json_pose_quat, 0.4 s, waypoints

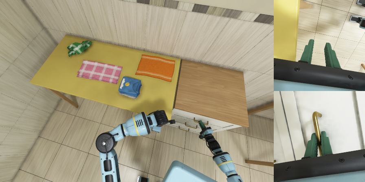R 745 -249 657, 86 44 -28, 30 1 95, 10. L 557 163 922, 0 0 -100, -100 1 0, 26. Base. Camera 382 243 1787, 41 12 -90, 27 -96 -1
{"right": {"position": [0.745, -0.249, 0.657], "rotation": [0.279, 0.461, 0.653, 0.532], "gripper": 0.010}, "left": {"position": [0.557, 0.163, 0.922], "rotation": [0.002, 0.704, -0.710, -0.001], "gripper": 0.026}, "base": [0.000, 0.000, 0.000]}

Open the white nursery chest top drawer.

{"right": {"position": [0.589, -0.249, 0.662], "rotation": [0.282, 0.459, 0.652, 0.534], "gripper": 0.000}, "left": {"position": [0.557, 0.163, 0.923]}}
